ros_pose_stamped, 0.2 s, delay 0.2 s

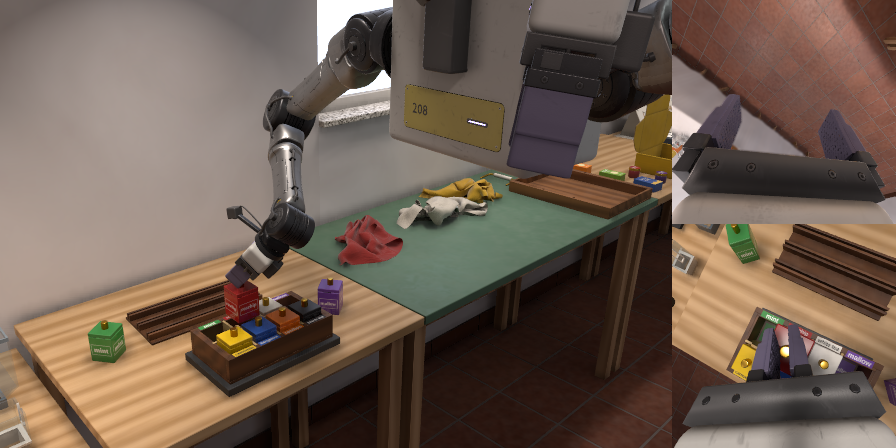R 268 -405 185, 44 -54 -72, -77 -64 0, 14. L 428 420 670, 19 -2 -98, -77 -62 -13, 94. Camera 797 691 785, -54 -76 -37, -81 58 0
right_pose: {position: {x: 0.2677, y: -0.4048, z: 0.1855}, orientation: {x: 0.839, y: -0.395, z: 0.337, w: 0.160}}
right_gripper: {position: 0.0137}
left_pose: {position: {x: 0.4285, y: 0.4196, z: 0.6696}, orientation: {x: -0.897, y: 0.432, z: -0.090, w: 0.030}}
left_gripper: {position: 0.0940}

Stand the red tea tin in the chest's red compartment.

right_pose: {position: {x: 0.2671, y: -0.4059, z: 0.1761}, orientation: {x: 0.839, y: -0.395, z: 0.337, w: 0.160}}
right_gripper: {position: 0.0000}
